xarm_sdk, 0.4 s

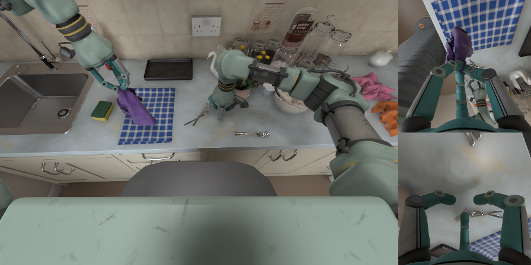R 497 -97 964, 0 -1 -100, -31 95 -1, 37, tips 0 -27 132, 23 13 133, -23 13 132. L 455 241 1160, 0 -21 -98, 94 33 -7, 2, tips 0 3 145, 11 -4 148, 0 -12 142. Base. Head 0 60. Camera 93 1 1485, 50 0 -87, 0 -100 0
right.set_servo_cartesian([496.7, -97.3, 964.0, -179.5, -0.1, -162.1])
right.set_gripper_position(223)
right.move_thumb(0.0, -26.8, 132.3)
right.move_index(23.0, 13.2, 132.6)
right.move_middle(-23.0, 13.4, 132.3)
left.set_servo_cartesian([455.4, 240.7, 1159.6, -175.9, 11.2, 110.3])
left.set_gripper_position(10)
left.move_thumb(0.0, 3.0, 145.4)
left.move_index(11.4, -3.7, 148.3)
left.move_middle(-0.5, -11.6, 141.7)
base.move(0.0, 0.0, 0.0)
head.move(-0.1, 59.9)

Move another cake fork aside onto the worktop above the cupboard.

right.set_servo_cartesian([523.1, -64.3, 960.6, -179.5, 0.4, -181.6])
right.move_thumb(0.0, -26.7, 132.3)
right.move_index(22.8, 13.2, 131.9)
right.move_middle(-23.2, 13.4, 132.3)
left.set_servo_cartesian([455.4, 240.5, 1159.6, -175.9, 11.2, 110.2])
left.set_gripper_position(267)
left.move_thumb(0.0, -28.5, 120.1)
left.move_index(-31.0, 18.2, 105.6)
left.move_middle(24.0, 13.9, 113.4)
base.move(-0.1, 0.0, 0.0)
